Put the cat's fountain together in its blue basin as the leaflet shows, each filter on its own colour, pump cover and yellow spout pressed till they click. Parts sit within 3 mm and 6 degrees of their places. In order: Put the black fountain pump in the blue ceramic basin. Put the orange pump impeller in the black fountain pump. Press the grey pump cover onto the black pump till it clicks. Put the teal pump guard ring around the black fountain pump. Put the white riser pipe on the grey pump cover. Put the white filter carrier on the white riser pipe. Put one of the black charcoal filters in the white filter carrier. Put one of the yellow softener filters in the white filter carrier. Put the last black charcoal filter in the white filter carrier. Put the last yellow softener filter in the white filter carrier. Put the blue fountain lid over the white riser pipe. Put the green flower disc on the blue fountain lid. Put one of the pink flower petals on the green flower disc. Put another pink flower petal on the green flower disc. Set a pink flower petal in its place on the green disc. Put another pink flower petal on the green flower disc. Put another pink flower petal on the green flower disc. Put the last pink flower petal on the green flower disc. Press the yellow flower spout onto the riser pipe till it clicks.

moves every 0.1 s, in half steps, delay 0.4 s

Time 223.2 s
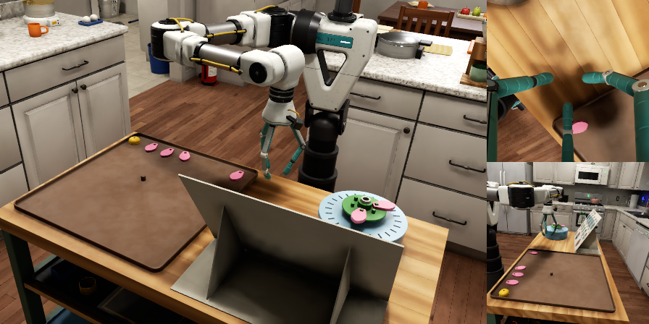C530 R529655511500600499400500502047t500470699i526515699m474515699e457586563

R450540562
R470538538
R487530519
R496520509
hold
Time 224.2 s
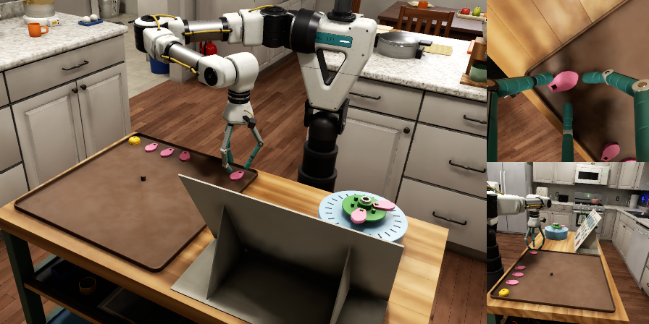C530 R506668537500600500400500505047t500470699i526515699m474515699e440591596

R504496499
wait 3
R504498501
hold
hold
R504508501
R504518501500502500500
R504532501
R504542501
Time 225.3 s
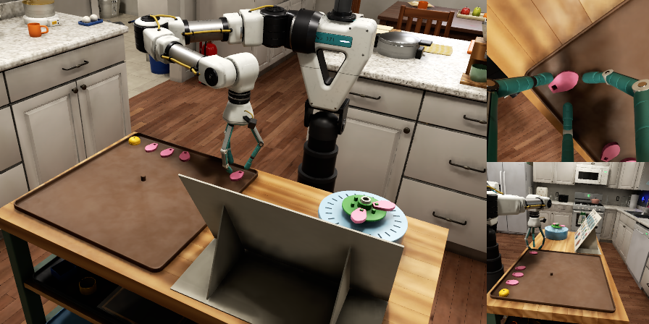C530 R506668537500600500400500505047t500470699i526515699m474515699e440591595

R503540503
R501530502
R501518502
hold
hold
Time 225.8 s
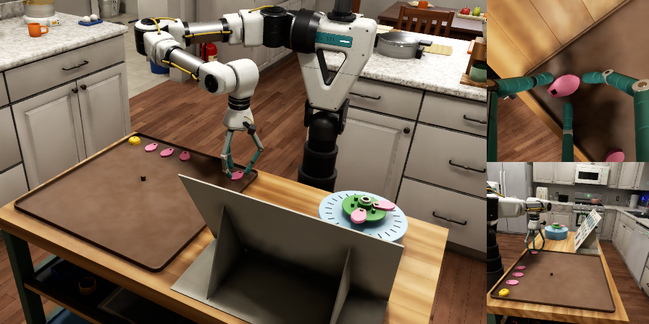C530 R507674537500600500400500505047t500470699i526515699m474515699e441593595

hold
Ri500500501m500500501
hold
Rt500502500i499499500m502499500
Rt500508500i496497500m506497500
Rt500510500m509495500
Rt500504500i496498500m504498500
Ri499500500m501499500
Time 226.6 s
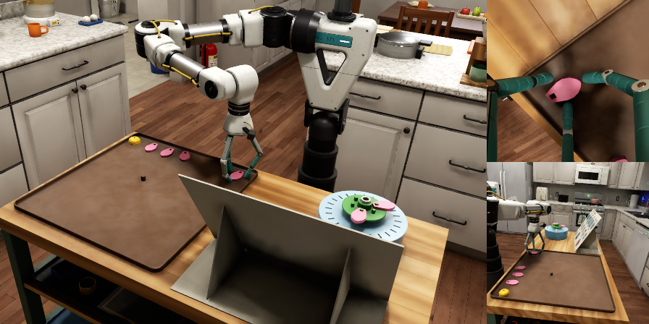C530 R507677537500600500400500505047t500470699i526515700m474515700e441595595

Rt500504499i494497498m506496498
Rt500509498i489494497m511493497
Rt500511496i486492495m515491495
Rt500511497i487492496
Rt500510497
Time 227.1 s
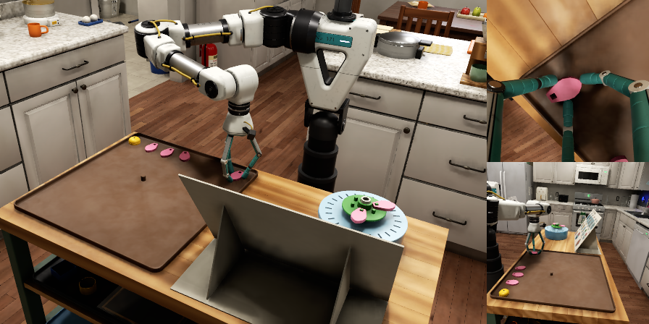C530 R507677537500600500400500505037t500476699i523513700m478513700e441595595

hold
hold
R502486500
R504472499
R512446493500502500500
